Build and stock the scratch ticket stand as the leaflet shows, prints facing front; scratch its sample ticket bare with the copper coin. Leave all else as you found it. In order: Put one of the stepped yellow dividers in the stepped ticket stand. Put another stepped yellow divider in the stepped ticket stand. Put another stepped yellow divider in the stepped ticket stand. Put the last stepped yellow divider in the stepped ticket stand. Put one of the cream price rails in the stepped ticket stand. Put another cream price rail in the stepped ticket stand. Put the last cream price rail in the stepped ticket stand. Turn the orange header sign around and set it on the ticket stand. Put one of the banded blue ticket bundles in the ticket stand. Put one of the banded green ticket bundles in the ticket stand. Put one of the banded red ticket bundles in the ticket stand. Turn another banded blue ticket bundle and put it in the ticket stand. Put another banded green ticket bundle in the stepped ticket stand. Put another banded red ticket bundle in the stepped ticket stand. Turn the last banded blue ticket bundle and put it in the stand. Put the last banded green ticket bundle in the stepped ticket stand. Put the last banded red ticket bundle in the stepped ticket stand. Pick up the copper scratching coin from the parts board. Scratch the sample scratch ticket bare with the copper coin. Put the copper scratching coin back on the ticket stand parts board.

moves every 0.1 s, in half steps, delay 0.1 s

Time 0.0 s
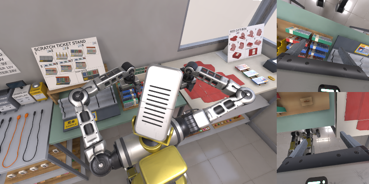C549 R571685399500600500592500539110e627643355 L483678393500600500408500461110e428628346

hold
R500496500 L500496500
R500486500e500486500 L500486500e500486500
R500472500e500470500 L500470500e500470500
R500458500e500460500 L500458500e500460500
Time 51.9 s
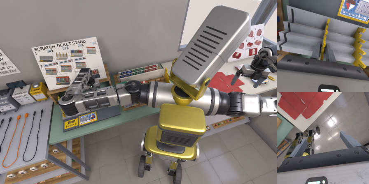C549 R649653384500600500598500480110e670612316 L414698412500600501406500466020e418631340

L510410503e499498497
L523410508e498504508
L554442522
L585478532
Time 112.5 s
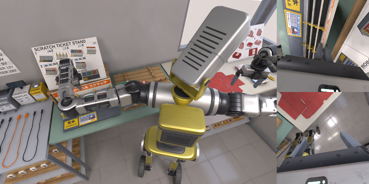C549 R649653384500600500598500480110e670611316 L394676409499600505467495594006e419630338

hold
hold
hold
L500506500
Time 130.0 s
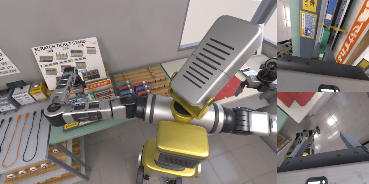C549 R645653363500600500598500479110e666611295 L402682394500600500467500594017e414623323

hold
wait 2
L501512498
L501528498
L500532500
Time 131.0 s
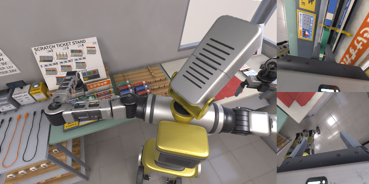C549 R645653363500600500598500479110e666611295 L402690394500600500467500594017e414623324

L502508497
L502514497
L501524498
L500526500
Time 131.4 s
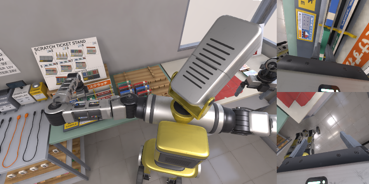C549 R645653363500600500598500479110e666611295 L403694394500600500467500594017e414623324

L499522502500498500500
L499512502
L500504500
hold
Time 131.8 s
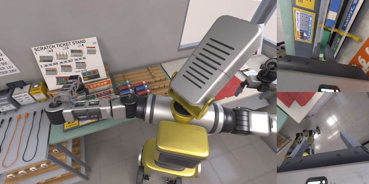C549 R645653363500600500598500479110e666611295 L402698394500600500466500594017e413624325

hold
L500498500500500500510
L500498500500500500505
L502494501
L510468503
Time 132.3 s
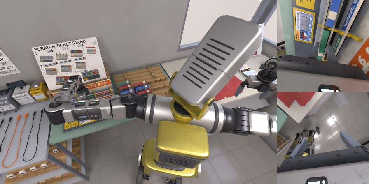C549 R645653363500600500598500479110e666611295 L402698394500600500466500594022e413624325

L523442508
L557454521500502500500
L590482533e496510523
L605498537
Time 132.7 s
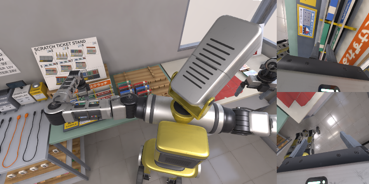C549 R645653363500600500598500479110e666611295 L409689396500600501467499594022e413623325

L605500537
L605500537500502500500
L605500537
L605502537
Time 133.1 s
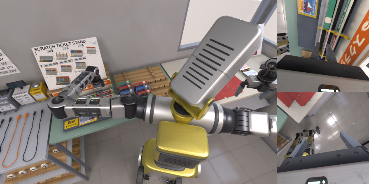C549 R645653363500600500598500479110e666612295 L431689404500600501468499595022e413625335

L605502537499502497500
L603502541
L599504549500502500505
L582510565
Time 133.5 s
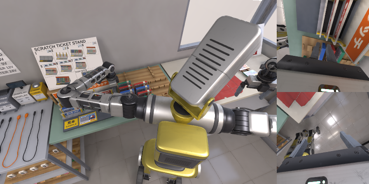C549 R645653363500600500598500479110e666612295 L454689412500600500469500595022e414629352

L560516580500502500506e538518595
L532518581
L511516569
L501512539
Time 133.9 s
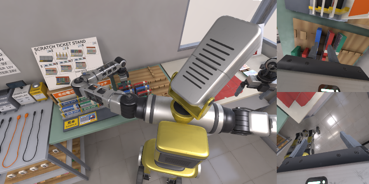C549 R645653363500600500598500479110e666612295 L468692428500600500470500595032e422633372

hold
L497500501
hold
hold
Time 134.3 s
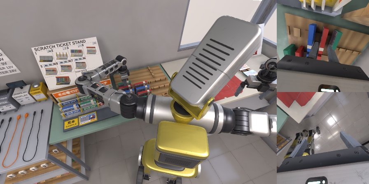C549 R645653363500600500598500479110e666612295 L468693433500600500470500595032e424634376

L499524502500500500497
L499544502
L499548502
L500536500
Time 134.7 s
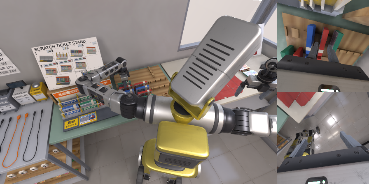C549 R645653363500600500598500479110e666612295 L468698434500600500470500595032e425636376

L500520500
hold
hold
L500500500501500498471
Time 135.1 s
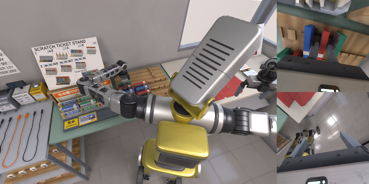C549 R645653363500600500598500479110e666612295 L468703434500600500470500595029e425637377

hold
L500500500500500500500
hold
hold
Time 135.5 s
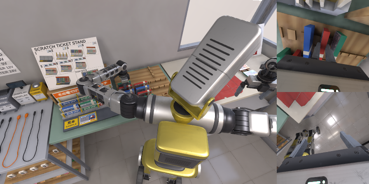C549 R645653363500600500598500479110e666612295 L468703434500600500470500595017e425637376

hold
L500464500
L499426493
L499410469
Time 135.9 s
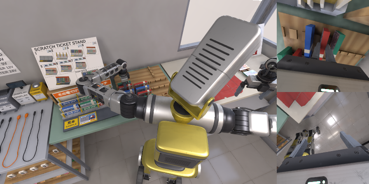C549 R645653363500600500598500479110e666612295 L468698434500600500470500595017e425636376

L498414443
L483426428
L463440424498498499500
L436460431
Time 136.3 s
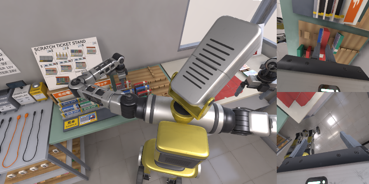C549 R645653363500600500598500479110e666612295 L465681421500600501470499595017e420631368

L413478443500498500500
L400492454499496502500
L397498462
L404502466500498500500e492496429
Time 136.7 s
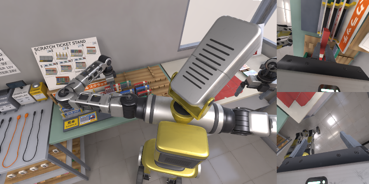C549 R645653363500600500598500479110e666612295 L443676409500600500467500595017e413627343

L418508470500498500500
L448524482
L475536491
L494526499
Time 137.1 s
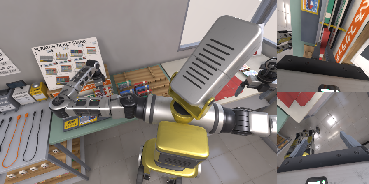C549 R645653363500600500598500479110e666612295 L431681404500600500467500594017e412626334

hold
L500500500
hold
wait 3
L501514498
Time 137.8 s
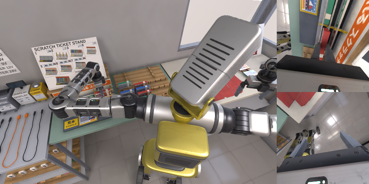C549 R645653363500600500598500479110e666612295 L431682404500600500467500594017e412626334

L502528497
L501532498
L499528502
L498524503
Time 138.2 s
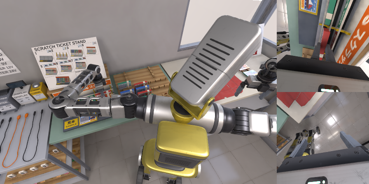C549 R645653363500600500598500479110e666612295 L431687404500600500467500594017e412626334

L499520502
L501514498
L502508497
L502514497
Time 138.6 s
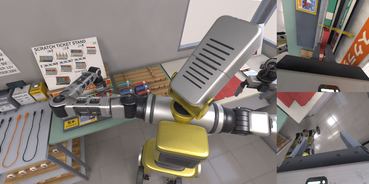C549 R645653363500600500598500479110e666612295 L431692404500600500467500594017e412626335

L501522498
L500526500
L499522502
L499512502
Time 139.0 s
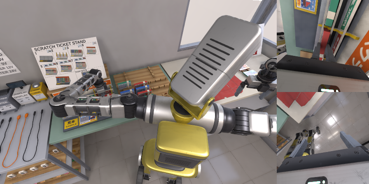C549 R645653363500600500598500479110e666612295 L431696404500600500467500594017e412626335

L500504500
hold
hold
L500498500500500500510
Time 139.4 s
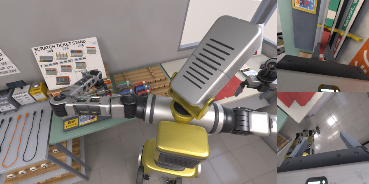C549 R645653363500600500598500479110e666612295 L431698404500600500467500594017e412626336

L500498500500500500505
hold
hold
L502496501
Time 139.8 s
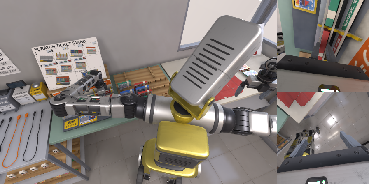C549 R645653363500600500598500479110e666612295 L431698404500600500467500594022e412626336

L508468502
L523442508
L555454520
L586482531498502499500
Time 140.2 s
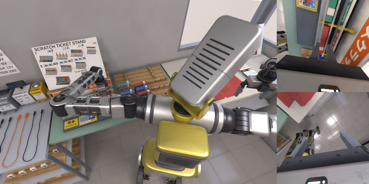C549 R645653363500600500598500479110e666612295 L435690405500600501467499594022e412626336

L601498537
L603502538500502500500
L603504538500504500500
L599508540500504500510
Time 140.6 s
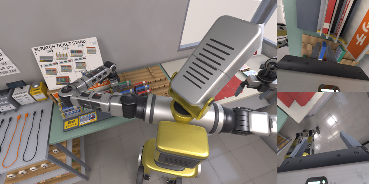C549 R645653363500600500598500479110e666612295 L456689413500600500468500595022e414629352

L577520542
L553526537
L527518522e515502534
L509508508
